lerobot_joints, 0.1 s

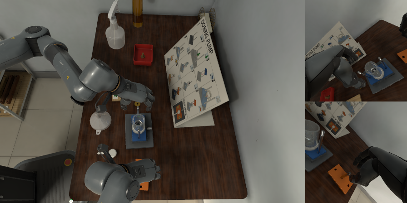R joints 73 68 -68 105 -119 67 -121, 581 -134 132, 0 -1 -100, 100 0 0, 32, tips 17 22 124, 26 71 124, 6 71 124, -15 71 121. L joints 60 51 -50 113 50 -83 56, 612 83 194, 0 1 -100, -98 18 1, 68, tips 17 -4 124, 27 -89 125, 6 -89 125, -16 -89 121. Torso joints 546. Camera 555 -217 844, 17 42 -89, 96 -27 5
{"right_j1.pos": 73.2, "right_j2.pos": 68.4, "right_j3.pos": -67.6, "right_j4.pos": 105.3, "right_j5.pos": -118.5, "right_j6.pos": 67.1, "right_j7.pos": -120.8, "right_grip.pos": 34, "right_thumb_x.pos": 16.8, "right_thumb_y.pos": 22.5, "right_thumb_z.pos": 123.7, "right_index_x.pos": 25.7, "right_index_y.pos": 71.1, "right_index_z.pos": 124.3, "right_middle_x.pos": 5.6, "right_middle_y.pos": 71.4, "right_middle_z.pos": 124.2, "right_ring_x.pos": -14.8, "right_ring_y.pos": 71.2, "right_ring_z.pos": 120.8, "left_j1.pos": 60.0, "left_j2.pos": 51.0, "left_j3.pos": -49.6, "left_j4.pos": 112.7, "left_j5.pos": 49.6, "left_j6.pos": -83.2, "left_j7.pos": 56.2, "left_grip.pos": 71, "left_thumb_x.pos": 16.9, "left_thumb_y.pos": -4.5, "left_thumb_z.pos": 123.8, "left_index_x.pos": 27.4, "left_index_y.pos": -88.6, "left_index_z.pos": 124.9, "left_middle_x.pos": 5.6, "left_middle_y.pos": -89.1, "left_middle_z.pos": 124.9, "left_ring_x.pos": -16.3, "left_ring_y.pos": -88.8, "left_ring_z.pos": 121.1, "t1.pos": 545.6}

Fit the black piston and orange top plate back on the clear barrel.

{"right_j1.pos": 74.4, "right_j2.pos": 66.2, "right_j3.pos": -67.9, "right_j4.pos": 105.0, "right_j5.pos": -121.2, "right_j6.pos": 72.7, "right_j7.pos": -112.3, "right_grip.pos": 33, "right_thumb_x.pos": 16.4, "right_thumb_y.pos": 22.9, "right_thumb_z.pos": 123.1, "right_index_x.pos": 25.5, "right_index_y.pos": 71.2, "right_index_z.pos": 124.2, "right_middle_x.pos": 5.6, "right_middle_y.pos": 71.4, "right_middle_z.pos": 124.1, "right_ring_x.pos": -15.2, "right_ring_y.pos": 71.6, "right_ring_z.pos": 120.8, "left_j1.pos": 59.8, "left_j2.pos": 51.7, "left_j3.pos": -48.9, "left_j4.pos": 112.9, "left_j5.pos": 50.3, "left_j6.pos": -83.3, "left_j7.pos": 55.5, "left_grip.pos": 71, "left_thumb_x.pos": 16.8, "left_thumb_y.pos": -4.8, "left_thumb_z.pos": 123.9, "left_index_x.pos": 27.3, "left_index_y.pos": -88.1, "left_index_z.pos": 124.9, "left_middle_x.pos": 5.6, "left_middle_y.pos": -88.4, "left_middle_z.pos": 124.9, "left_ring_x.pos": -16.1, "left_ring_y.pos": -88.8, "left_ring_z.pos": 121.1, "t1.pos": 545.7}
